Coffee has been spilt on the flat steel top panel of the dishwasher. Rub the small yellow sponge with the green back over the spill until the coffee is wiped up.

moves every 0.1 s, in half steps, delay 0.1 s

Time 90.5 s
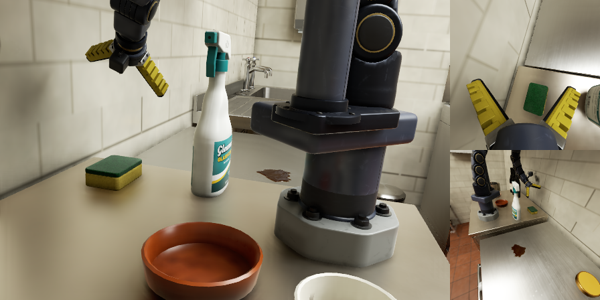C516 R458516419476562575592540496088e488445403

hold
Re496494493
Re490486482
Re486482475
Re486482472
Re485482471
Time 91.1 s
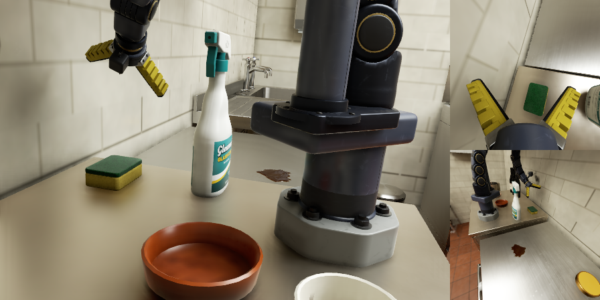C516 R457516419476562575592540496088e486443400

Re486484469
R501500501e488484468
Re488486465
Re488488465
Re489490464
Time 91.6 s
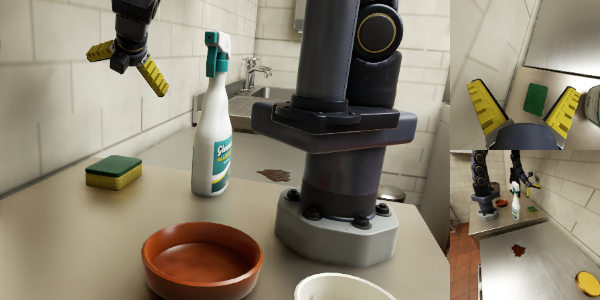C516 R458516419476562574592540496088e482439391

R500500500
hold
hold
hold
hold
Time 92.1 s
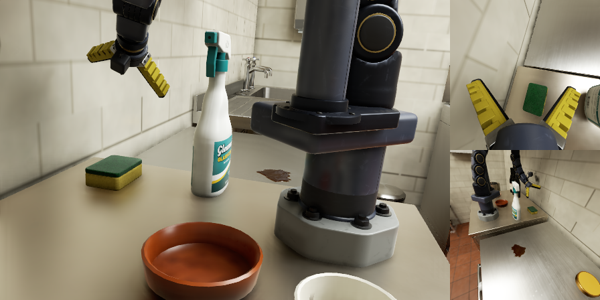C516 R458516419476562574592540496088e482439391

hold
hold
hold
R501506499
R503514500
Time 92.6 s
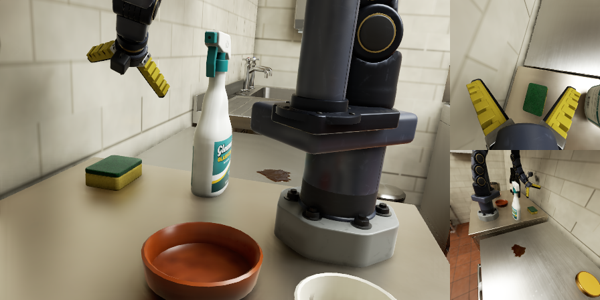C516 R458516419476562574592540496088e482439391

R504516499
R503512497
R501506499
hold
hold
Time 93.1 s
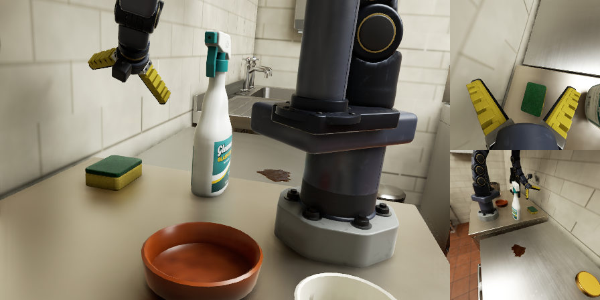C516 R458519419476562574592540496088e480441391

hold
hold
Re506506519
Re512512532
Re514514531
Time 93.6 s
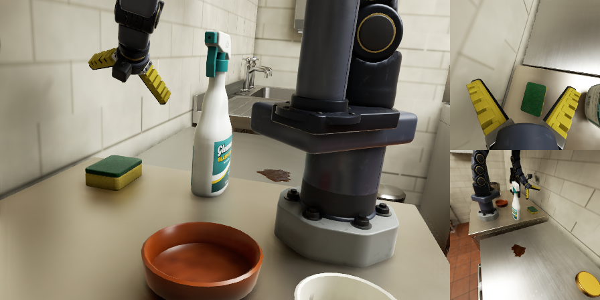C516 R458519418476563574592540496088e481442393

hold
hold
hold
R499500499
R496504496500502497500
